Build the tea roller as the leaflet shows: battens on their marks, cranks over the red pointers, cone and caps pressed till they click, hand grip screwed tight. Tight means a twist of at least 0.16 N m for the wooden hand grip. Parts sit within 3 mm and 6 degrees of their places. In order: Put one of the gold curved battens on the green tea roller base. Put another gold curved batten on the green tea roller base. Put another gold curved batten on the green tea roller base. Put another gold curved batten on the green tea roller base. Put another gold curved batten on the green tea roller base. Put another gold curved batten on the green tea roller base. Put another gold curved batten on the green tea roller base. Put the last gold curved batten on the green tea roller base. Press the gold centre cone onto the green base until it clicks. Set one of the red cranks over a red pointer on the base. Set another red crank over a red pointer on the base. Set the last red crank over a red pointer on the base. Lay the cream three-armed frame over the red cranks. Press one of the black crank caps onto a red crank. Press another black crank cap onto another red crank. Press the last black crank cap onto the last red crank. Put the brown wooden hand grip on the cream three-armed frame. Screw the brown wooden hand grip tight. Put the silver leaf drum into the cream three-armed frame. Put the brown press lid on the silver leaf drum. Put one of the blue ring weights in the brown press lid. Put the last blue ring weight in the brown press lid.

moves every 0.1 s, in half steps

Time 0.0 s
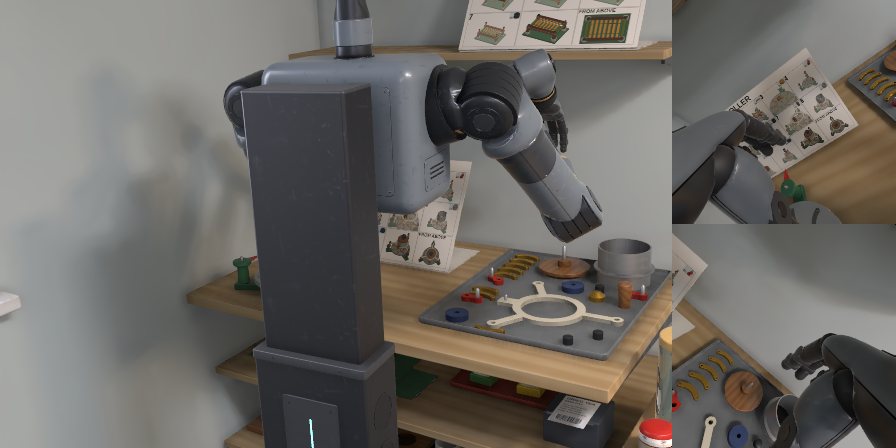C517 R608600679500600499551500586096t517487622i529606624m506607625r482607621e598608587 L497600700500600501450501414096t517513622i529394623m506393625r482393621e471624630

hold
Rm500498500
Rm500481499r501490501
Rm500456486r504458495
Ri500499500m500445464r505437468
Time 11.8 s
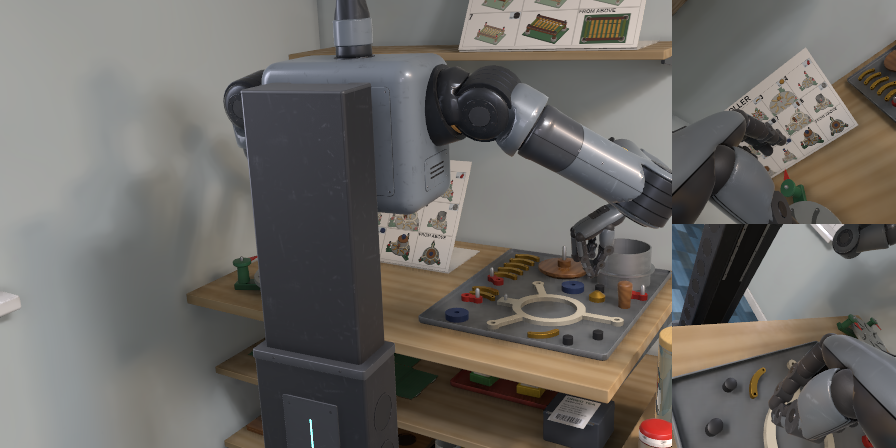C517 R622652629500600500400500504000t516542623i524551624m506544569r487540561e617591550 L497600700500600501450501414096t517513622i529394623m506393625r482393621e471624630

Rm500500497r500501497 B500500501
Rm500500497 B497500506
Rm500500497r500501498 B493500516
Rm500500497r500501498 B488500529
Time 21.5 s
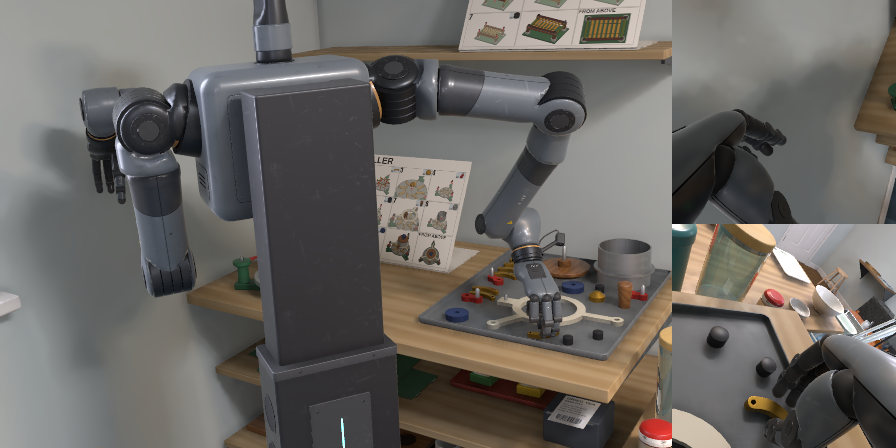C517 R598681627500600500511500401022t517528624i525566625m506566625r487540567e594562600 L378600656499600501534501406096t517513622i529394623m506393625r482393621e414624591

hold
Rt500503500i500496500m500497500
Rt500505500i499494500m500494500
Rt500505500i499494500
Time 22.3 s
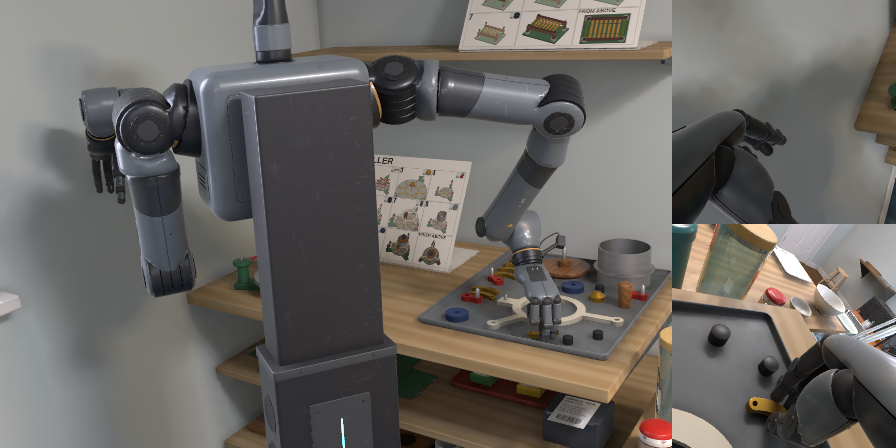C517 R598682627500600500511500401010t517533624i525560625m506559626r487540567e594562600 L378600656499600501534501406096t517513622i529394623m506393625r482393621e414624591

Rt501508497i499493498m500496497r500500498
Rt501513496i499492498m500495496r500500497
hold
Rm500494497r500500497
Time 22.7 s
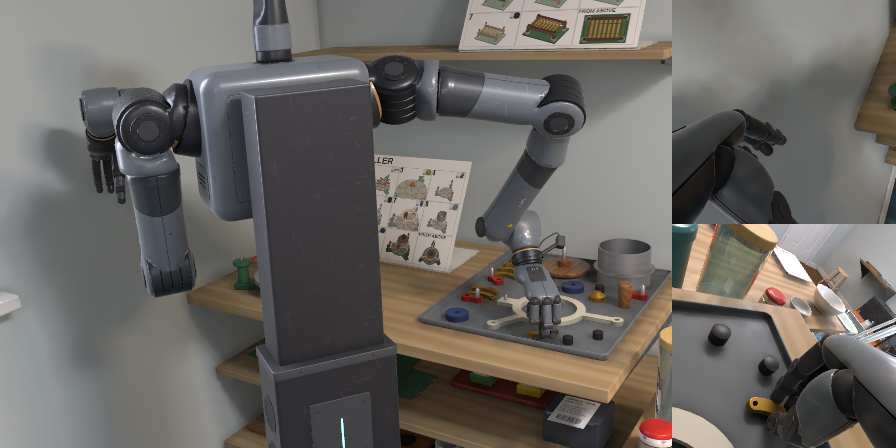C517 R598682627500600500511500401008t516534623i524558625m506558624r487540564e594562600 L378600656499600501534501406096t517513622i529394623m506393625r482393621e414624591

Rr500500497
Rt502512496
Ri499493497r500500497
hold
hold
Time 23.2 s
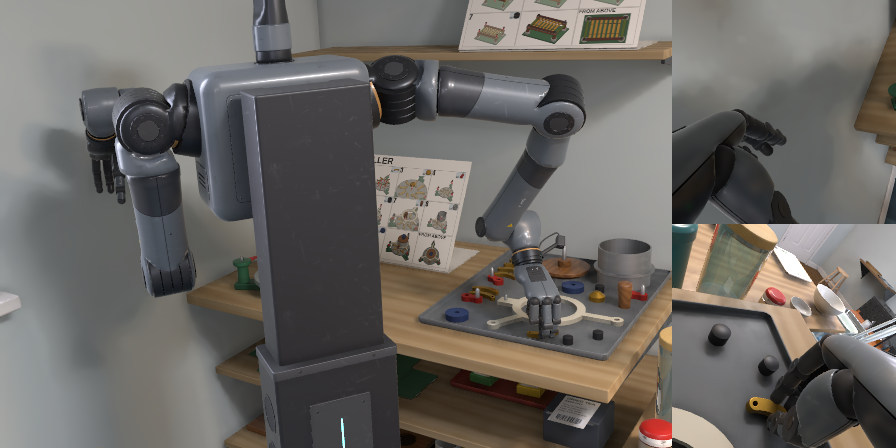C517 R598682627500600500511500401007t517534623i524558625m506558624r487540560e594562600 L378600656499600501534501406096t517513622i529394623m506393625r482393621e414624591

R498498501m500495498r500501498
R492488506
R483476515500502500500
R466470531500510500500r500501498
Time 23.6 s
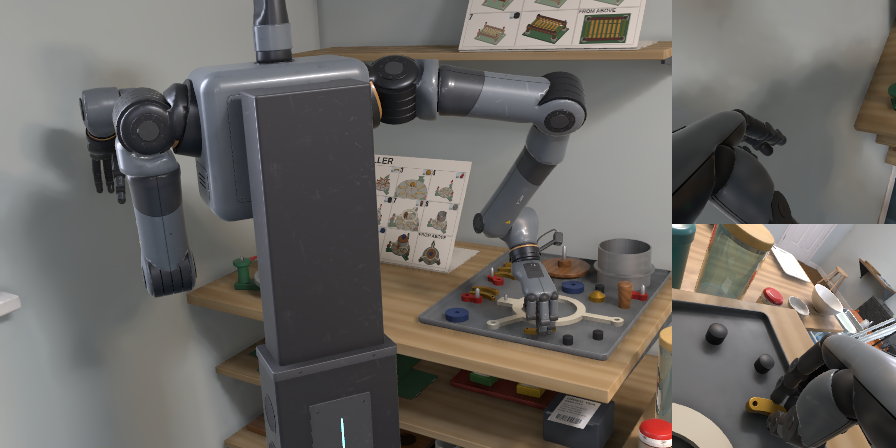C517 R596679629500600500511500401007t517534623i524558625m506558624r487541558e595561600 L378600656499600501534501406096t517513622i529394623m506393625r482393621e414624591

R450470543500518500500
R437474557500524500500
R428476566500530500500
R424478571500534500500
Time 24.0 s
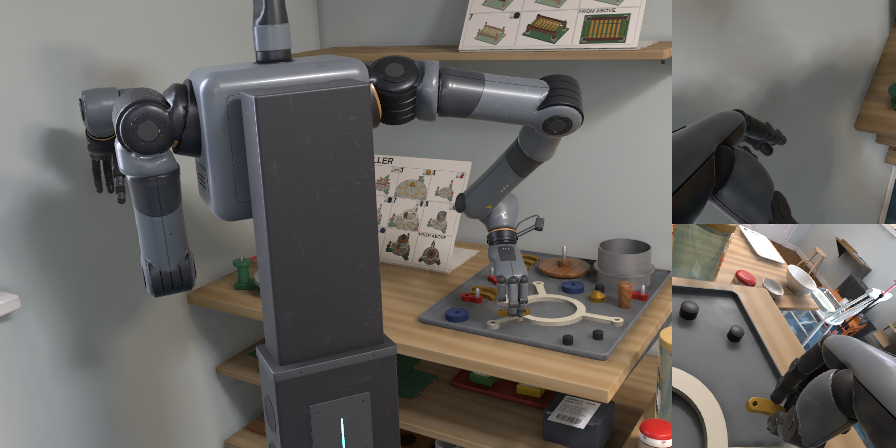C517 R583673640501600501493501400007t517534623i524558625m506558624r486542556e594564604 L378600656499600501534501406096t517513622i529394623m506393625r482393621e414624591

R422480571500536500500
R422482571498538501500
R422484571498538501500
R422486571500538500500
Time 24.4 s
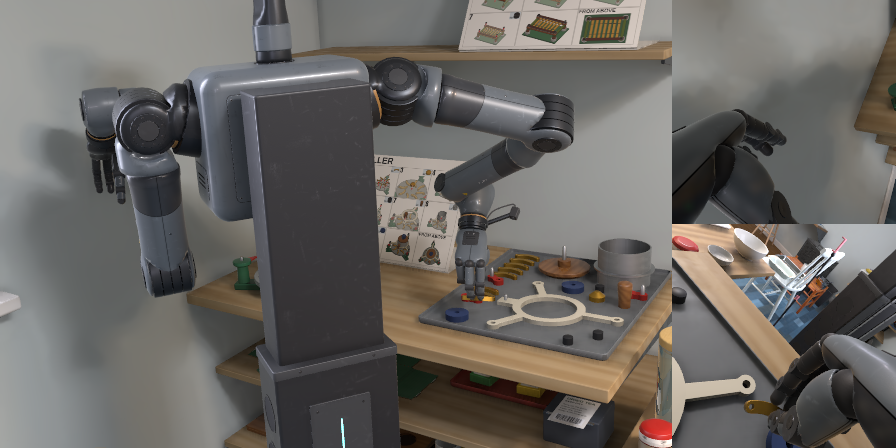C517 R565669656501600500465500406000t518540621i524554623m506555623r486542556e592573611 L378600656499600501534501406096t517513622i529394623m506393625r482393621e414624591

R422486571501538502500r500501500
R422488571501538502500
R421488570500538500500t499497503i500499502m500499502r500498511
R422488571502540499500
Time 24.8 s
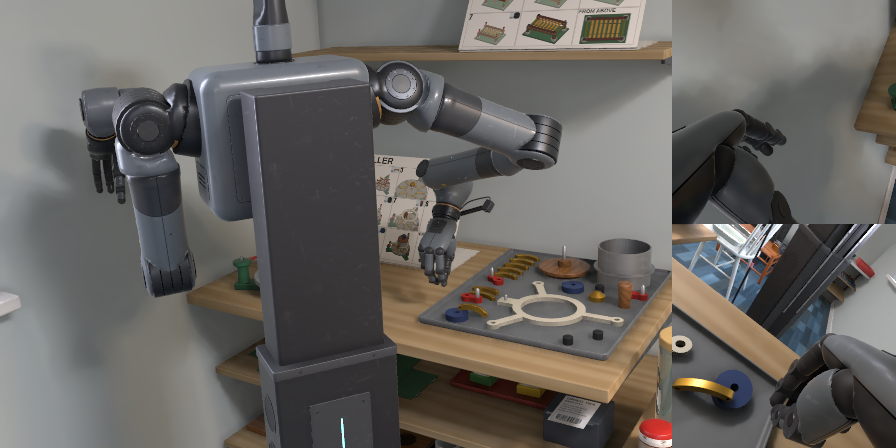C517 R548667672501600499439500420000t517541622i524554624m506553623r487542558e588583619 L378600656499600501534501406096t517513622i529394623m506393625r482393621e414624591

R422490571503540501500t499499502i500497501m500498502
R422492571501540502500i500498499m500501500
R420492572501540502500t501506498i500496498m500497499r500500499
R420492572502540499500t501510497i500494498m500495498r500500497
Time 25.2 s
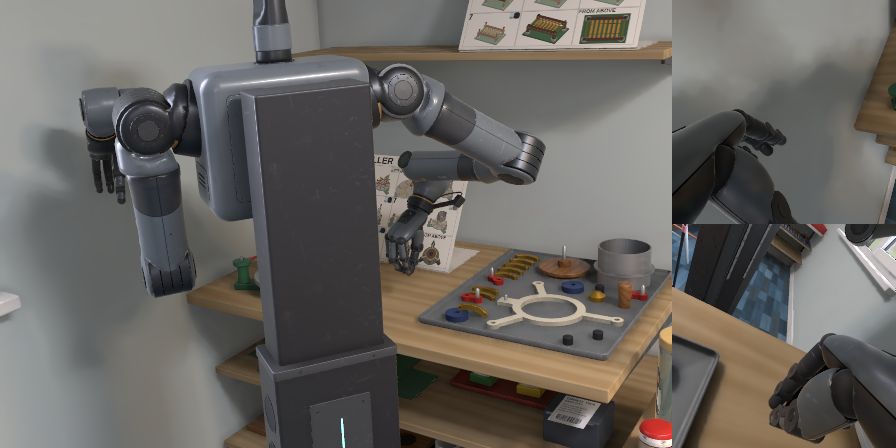C517 R530665688501600499418500442000t516540624i524552625m506552624r487540567e582592628 L378600656499600501534501406096t517513622i529394623m506393625r482393621e414624591

R422492571502540499500t502512496i499493498m500494498
R422494571503540501500r500500497
R422494571503540501500m500496498r500500497
R422496571503540501500r500500497
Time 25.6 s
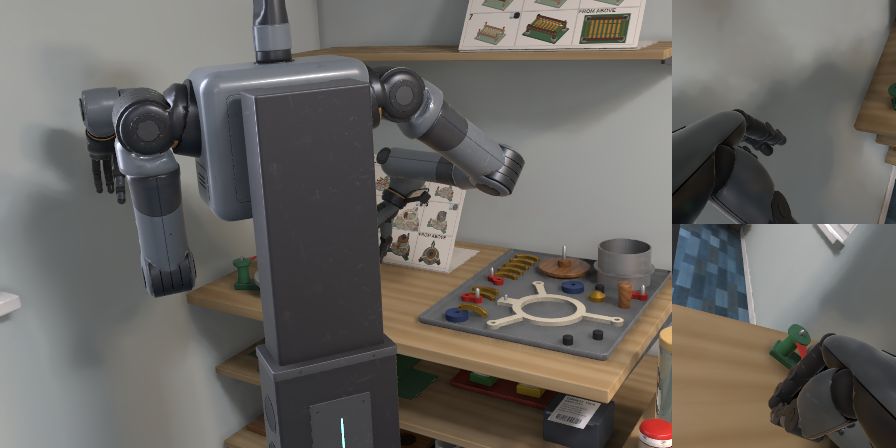C517 R513663704501600499405501470000t516542623i524551625m506550624r487540563e573599637 L378600656499600501534501406096t517513622i529394623m506393625r482393621e414624591

R422498571503540501500i500494497r500500497
R420498572503540501500r500500497
R421500574502538499500
R423504573502538499500t502511496r500501498
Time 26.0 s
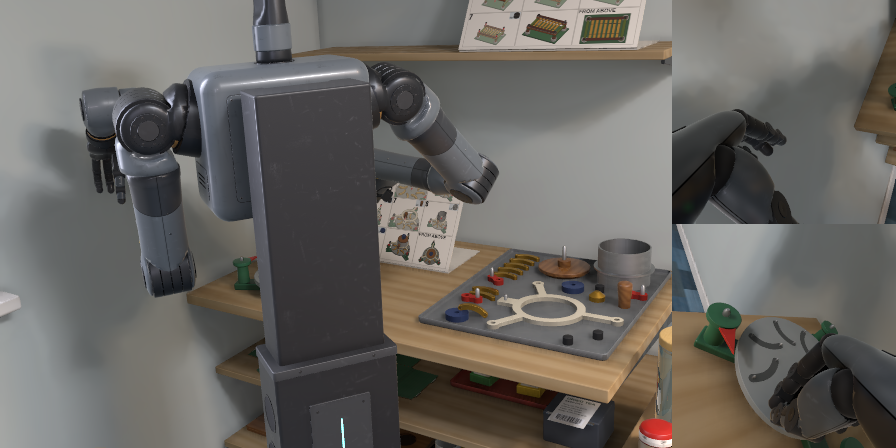C517 R495663720501600499400501499000t516542623i524551624m506550624r487540559e561604646 L378600656499600501534501406096t517513622i529394623m506393625r482393621e414624591

R424506571503538501500r500501498
R431510562503534501500
R442514554504528500500r500501499
R461520538504518498500r500501499
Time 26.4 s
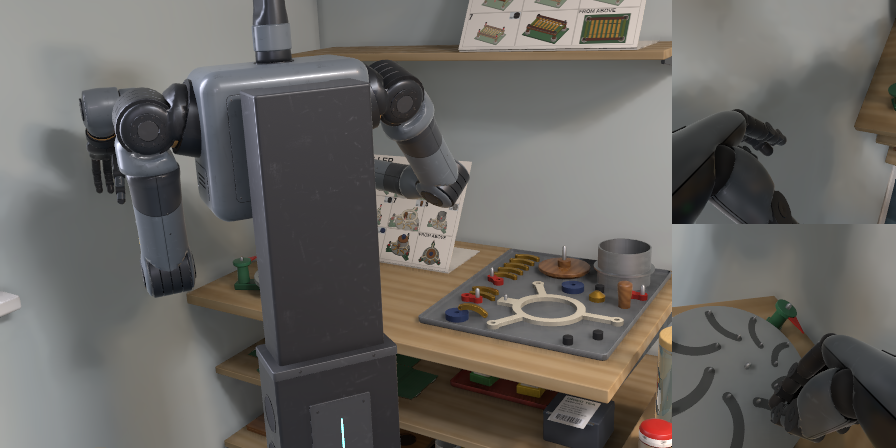C517 R479665734500600499403500524000t516542623i524552625m506550624r487542557e548607654 L378600656499600501534501406096t517513622i529394623m506393625r482393621e414624591

R478522523502510499500r500501499
R492514511
R499506503
hold
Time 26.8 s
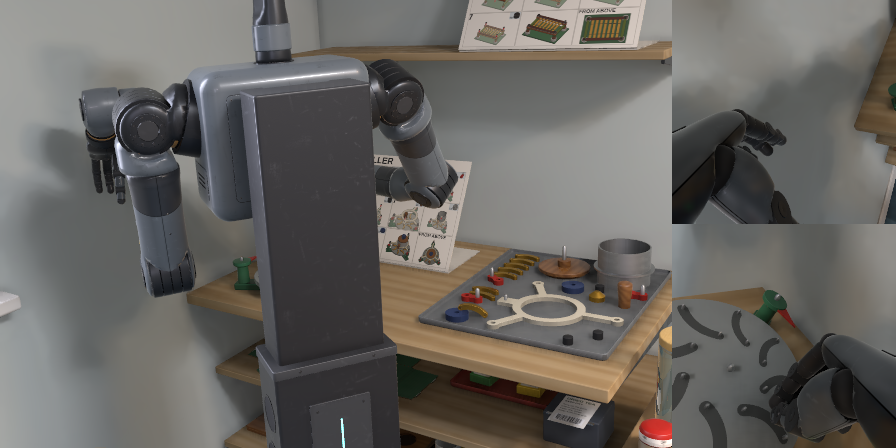C517 R476668737501600500404501528000t516542623i524552625m506550624r486543556e544607656 L378600656499600501534501406096t517513622i529394623m506393625r482393621e414624591

hold
R510488497
R523478493500504500500
R543476483500510500500t501504498i500499499m500502499r500499502
